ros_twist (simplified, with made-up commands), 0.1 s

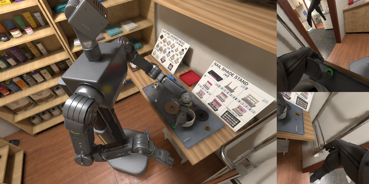R 381 -200 138, 0 0 -100, 100 0 0, 81, tips 13 -10 103, 18 89 104, 3 90 105, -11 90 102, -24 88 86. L 426 58 65, -31 -4 -95, -14 99 0, 22, tips 13 -15 105, 13 -63 105, 5 -36 62, -9 -34 55, -18 -33 50. Base. Camera 399 -407 925, -26 60 -75, 96 27 -11

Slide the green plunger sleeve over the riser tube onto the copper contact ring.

right_twist: {linear: {x: 0.000, y: 0.000, z: 0.000}, angular: {x: 0.00, y: 0.00, z: 0.00}}
right_gripper: {position: 0.081}
right_thumb: {thumb_x: 0.000, thumb_y: 0.000, thumb_z: 0.000}
right_index: {index_x: 0.000, index_y: 0.000, index_z: 0.000}
right_middle: {middle_x: 0.000, middle_y: 0.000, middle_z: 0.000}
right_ring: {ring_x: 0.000, ring_y: 0.000, ring_z: 0.000}
right_little: {little_x: 0.000, little_y: 0.000, little_z: 0.000}
left_twist: {linear: {x: -0.002, y: 0.001, z: -0.094}, angular: {x: -0.01, y: 0.01, z: 0.17}}
left_gripper: {position: 0.022}
left_thumb: {thumb_x: 0.000, thumb_y: 0.000, thumb_z: 0.000}
left_index: {index_x: 0.000, index_y: 0.000, index_z: 0.000}
left_middle: {middle_x: 0.000, middle_y: 0.000, middle_z: 0.000}
left_ring: {ring_x: 0.000, ring_y: 0.000, ring_z: 0.000}
left_little: {little_x: 0.000, little_y: 0.000, little_z: 0.000}
cmd_vel: {linear: {x: 0.000, y: 0.000}, angular: {z: 0.00}}
